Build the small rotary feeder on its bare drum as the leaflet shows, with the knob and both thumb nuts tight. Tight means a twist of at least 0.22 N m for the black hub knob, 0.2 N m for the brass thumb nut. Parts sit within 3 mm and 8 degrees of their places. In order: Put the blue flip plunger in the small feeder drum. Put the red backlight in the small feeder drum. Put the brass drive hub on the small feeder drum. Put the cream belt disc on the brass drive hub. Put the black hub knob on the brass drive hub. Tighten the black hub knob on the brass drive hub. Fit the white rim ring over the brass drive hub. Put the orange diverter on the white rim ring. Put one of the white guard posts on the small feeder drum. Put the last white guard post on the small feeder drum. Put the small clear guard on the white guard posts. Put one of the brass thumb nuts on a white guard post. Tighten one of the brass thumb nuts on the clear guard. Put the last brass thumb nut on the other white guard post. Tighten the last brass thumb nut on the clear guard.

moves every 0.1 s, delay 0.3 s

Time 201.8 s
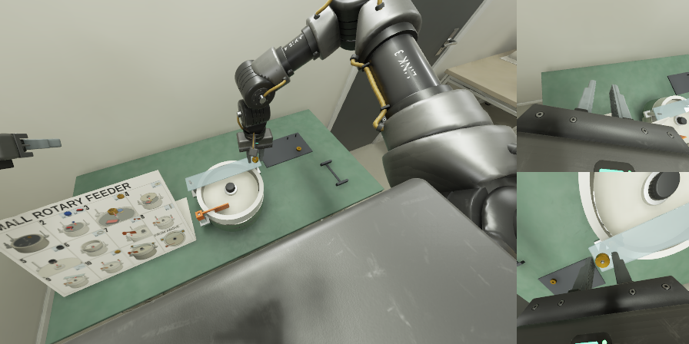C556 R499629349500600500402500479032e548522352 L373579323498568573600500503027e349529216

hold
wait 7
R500500500500523500500
R500500500500546500500
R500500500500557500500
R499500500500558500500
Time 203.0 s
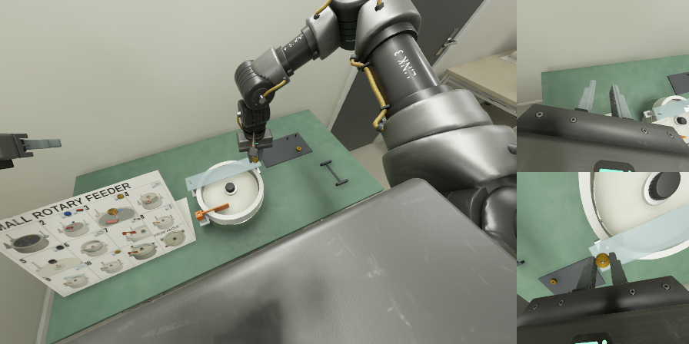C556 R499629349500600500402500479024e547522352 L373579323498568573600500503027e349529216

R499500500500557500500e503507502
R499500500500557500500
R499500500500557500500
R499500500500557500500
R499500500500558500500e503507502
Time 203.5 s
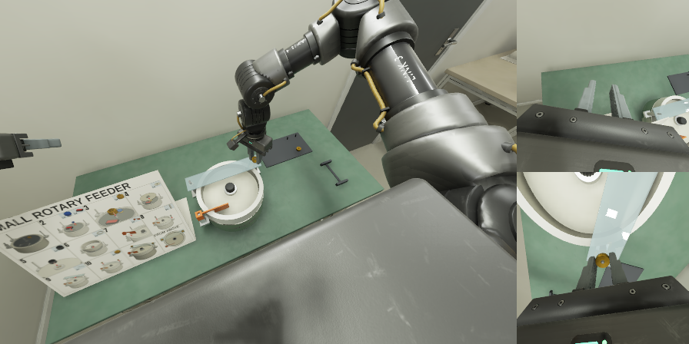C556 R499629349500600500425500566024e550526354 L373579323498568573600500503027e349529216

R499500501500557500500
R499500501500556500500
R499500501500557500500
R499500501500557500500e501506501
R499500501500557500500
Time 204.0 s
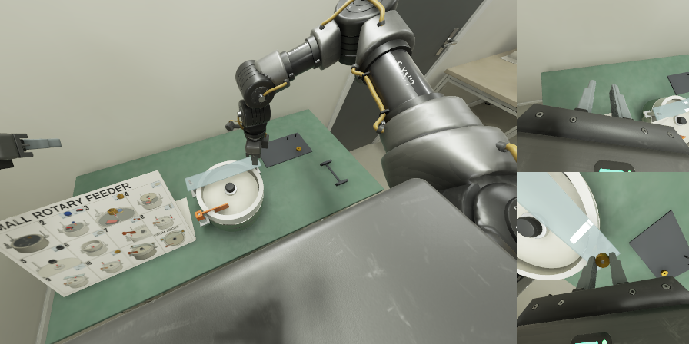C556 R499629349500600500509500600024e552530355 L373579323498568573600500503027e349529216

R499500502500557500500
R499500502500557500500
R499500502500557500500e501506501
R499500502500558500500e497497499
R500500502500557500500e498495499
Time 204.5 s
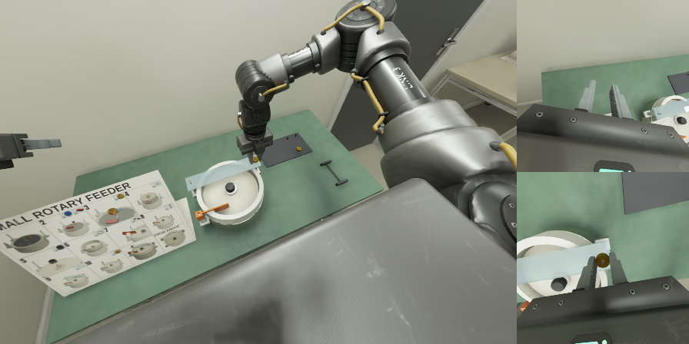C556 R499629349500600500594500533024e554535356 L373579323498568573600500503027e349529216

R500500502500557500500
R500500502500558500500e500502500
R500500501500558500500e498495499
R499500501500557500500
R499500501500558500500e499503500
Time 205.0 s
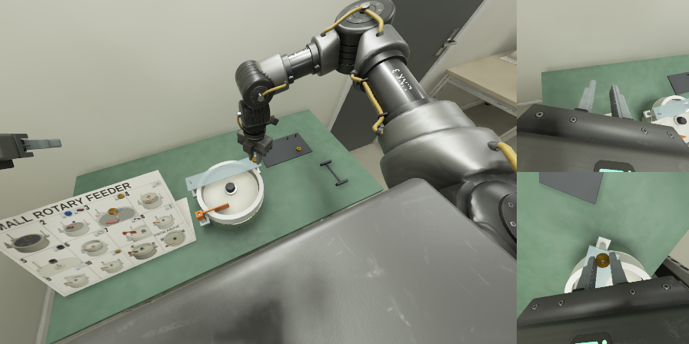C556 R499629349500600500577500436024e554536357 L373579323498568573600500503027e349529216

R500500501500559500500
R500500501500555500500e498496499
R501500501500535500500
R501500500500515500500
hold
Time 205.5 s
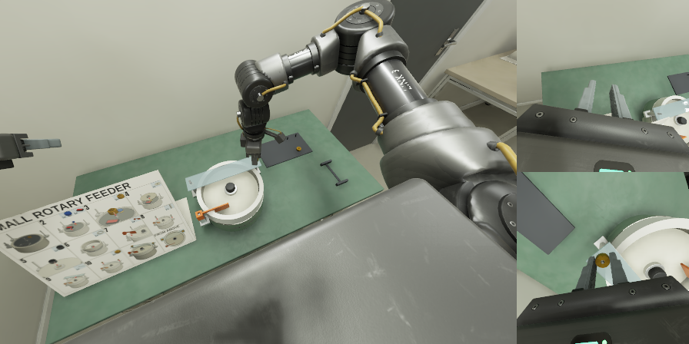C556 R499629349500600500484500401024e554536357 L373579323498568573600500503027e350529216

hold
hold
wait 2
R501500501
hold
hold
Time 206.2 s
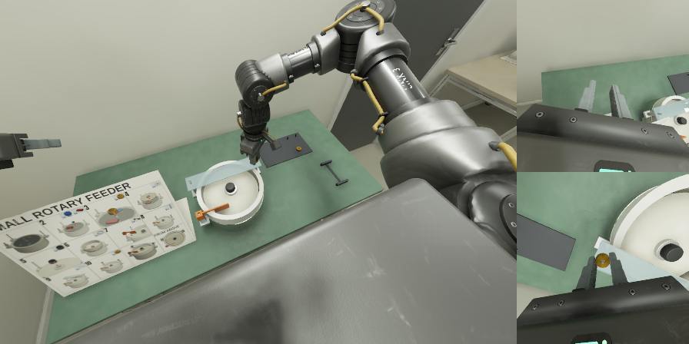C556 R499629349500600500454500411024e554535356 L373579323498568573600500503027e350529216

R501500501500508500500e500499500
R501500501500514500500
R501500501500512500500
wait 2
R500500501500501500510
R500500501500501500509
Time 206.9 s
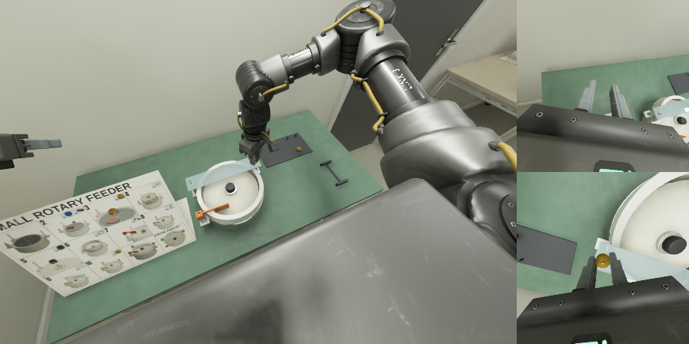C556 R499629349500600500443500418024e554535356 L373579323498568573600500503027e349529216

hold
hold
R501498500
R502489501500498500500
R504479503500494500500
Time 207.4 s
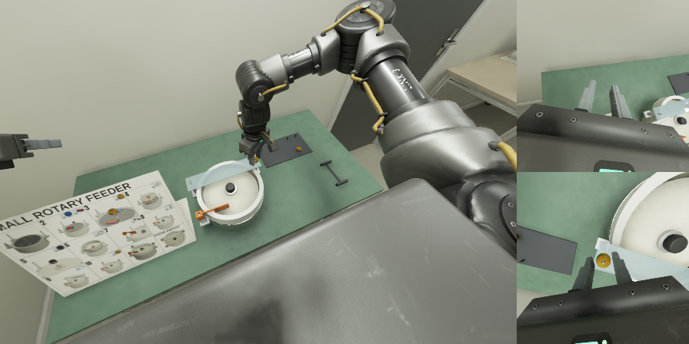C556 R499629349500600500443500418033e554535356 L373579323498568573600500503027e349529215

R511478509500484500500
R519483516500474500500e519482496
R524491520500468500500
R525498521500467500503
R525506521500467500500
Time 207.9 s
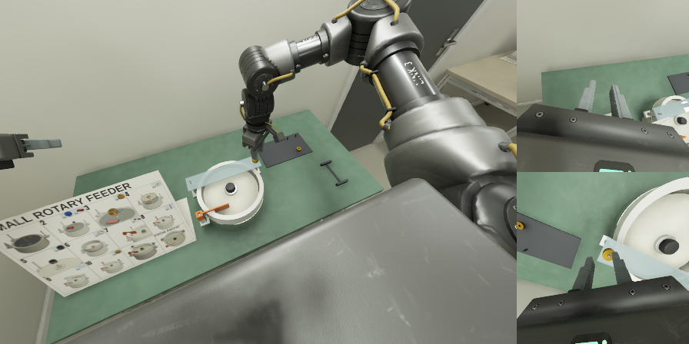C556 R502622352500600500456500410033e557530356 L373579323498568573600500503027e350529216

R524511521500467500500
R524514520500466500500
R524514520501466500500e514503499
R524515520501467500500e513502499
R524514521501467500500
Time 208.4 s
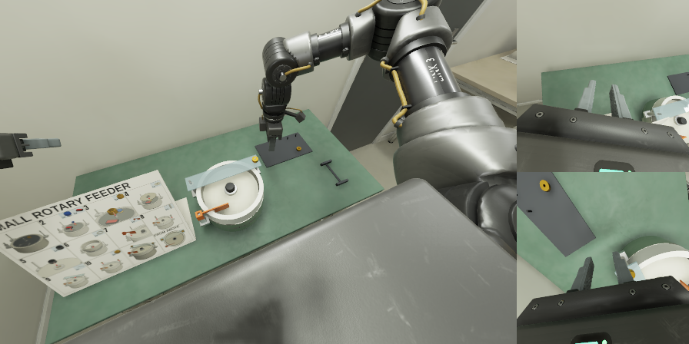C556 R515623363500600499515499401036e569528355 L373579323498568573600500503027e349529215

R525515521500466500500e516510499
R524515521500467500500e515515500
R524514520500467500500e513514500
R524513520501466500500e515514499
R525515520501466500500e512514499
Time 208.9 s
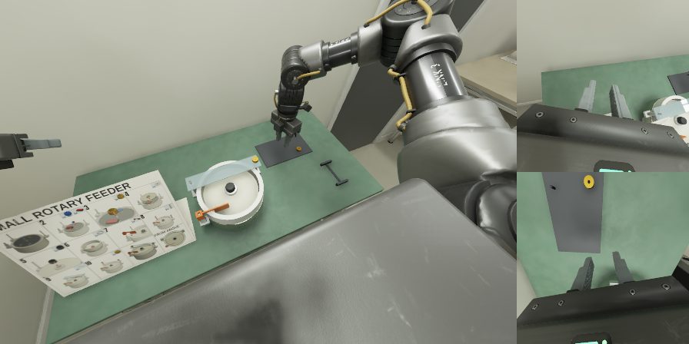C556 R528631374500600500569500428036e576531354 L373579323498568573600500503027e349529216

R524515521501467500500e511515499
R523517520500468500500e507514500
R522519519500469500500e506515500
R520520517500472500500e506518500
R518521514501476500500e502515500
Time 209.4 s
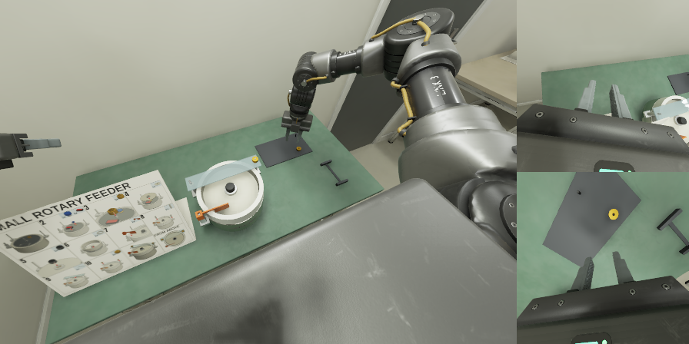C556 R540639385500600500598500480036e583539354 L373579323498568573600500503027e349529216

R516523514501478500500e498514501
R515524513501479500500e498517501
R512522510500483500500e498519500
R509518508500487500500
R504510504501493500500
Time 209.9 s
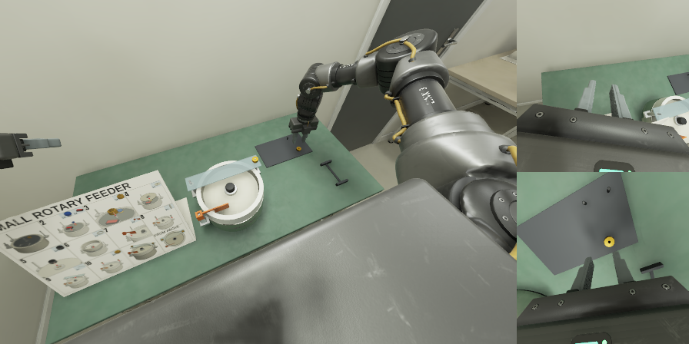C556 R550651394500600500597500526036e584547355 L373579323498568573600500503027e349529216

hold
hold
R500499500500500500500
hold
hold
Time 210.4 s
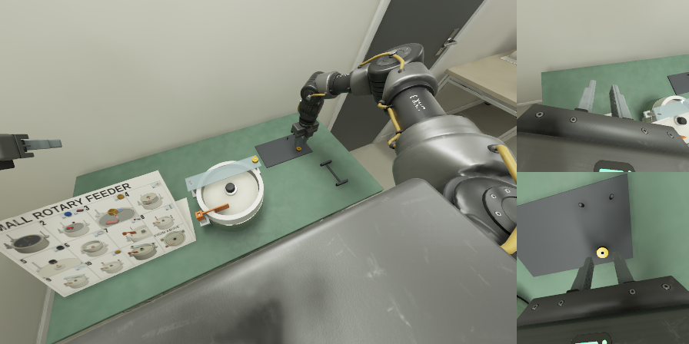C556 R553657396500600500591500541036e583553355 L373579323498568573600500503027e349529215

R500507500
R500514499
R500518499
R500518500
R500516499
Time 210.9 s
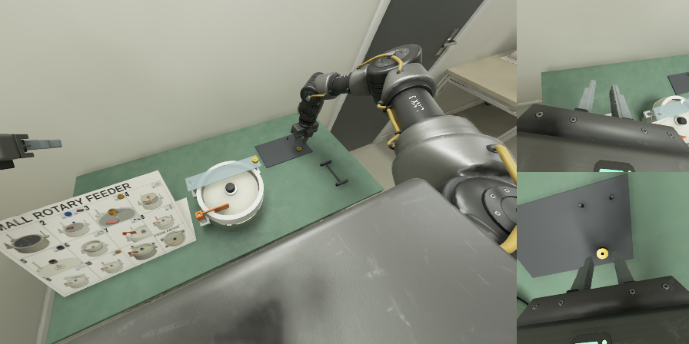C556 R553659396500600500591500541036e583553355 L373579323498568573600500503027e349529216

R500512500
R500507500
hold
hold
R500499499500500501464
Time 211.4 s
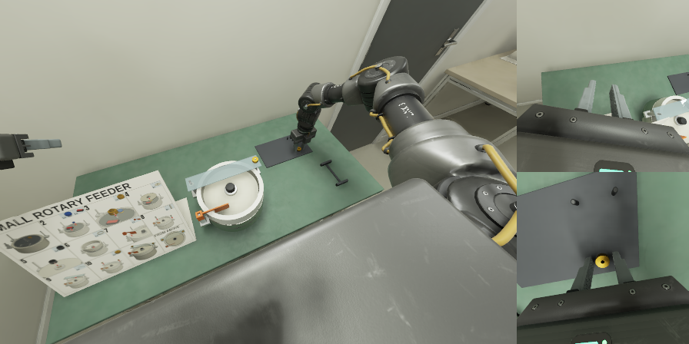C556 R553667396500600500591500541036e580559355 L373579323498568573600500503027e349529215

hold
R501500500500500500500
hold
R500499500
R500491500
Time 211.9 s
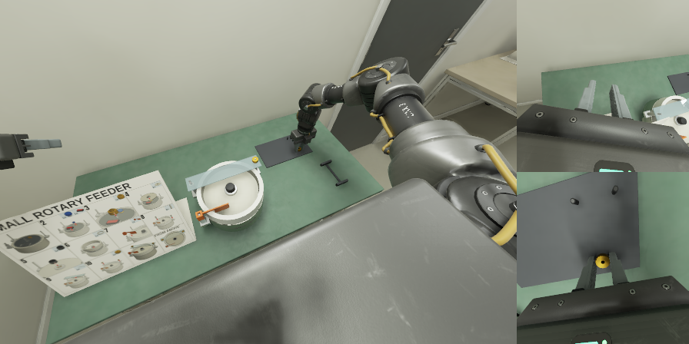C556 R553667396500600500591500541024e581560355 L373579323498568573600500503027e349529216

R500484500
R500481500
R500484499
R500491500
R500497500
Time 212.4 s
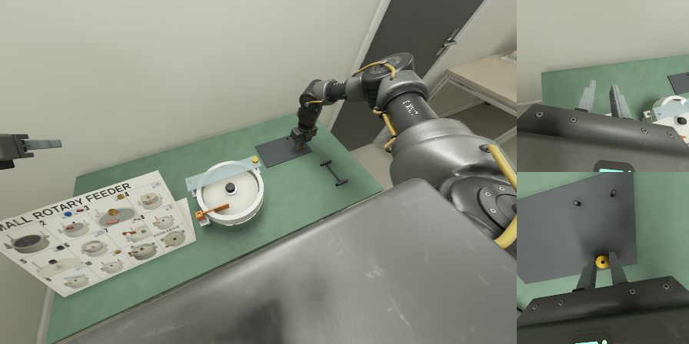C556 R553663396500600500591500541023e582558355 L373579323498568573600500503027e349529215

hold
hold
R494491496500496500500
R486481491500492500500
R478471486500488500500
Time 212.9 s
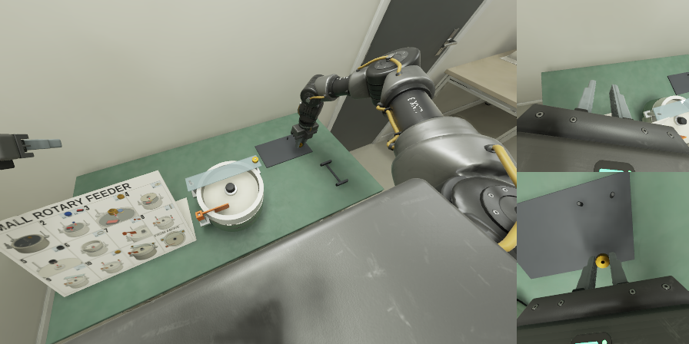C556 R553659396500600500591500541023e583555354 L373579323498568573600500503027e349529215

R473465482500485500500
R468463481499482500500e492470501
R464466481499481500500
R460471481499479499500
R456476482500478500500
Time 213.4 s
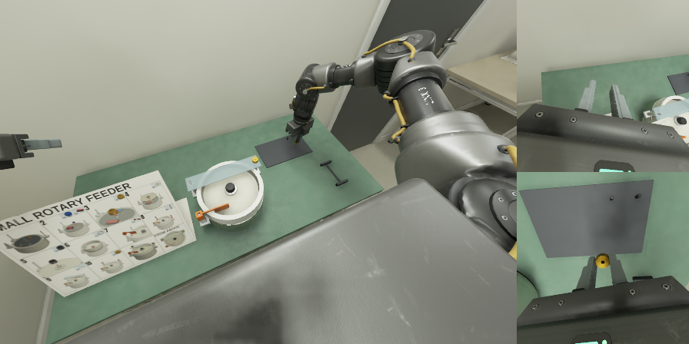C556 R543647390500600501582500558023e583547355 L373579323498568573600500503027e349529216

R452481483500476500500
R451485484499476500500
R450488483499476500500
R451488482500476500500
R451488479500475500500
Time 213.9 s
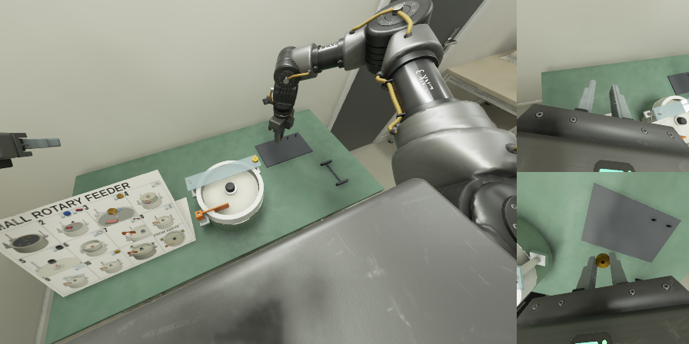C556 R521633380500600500552500585023e571535356 L373578323498568573600500503027e349529216

R453488477500475501500e460486495
R455488474500475501500e461486493
R456488471500475500500
R459488469500476500500
R460488467500476500500
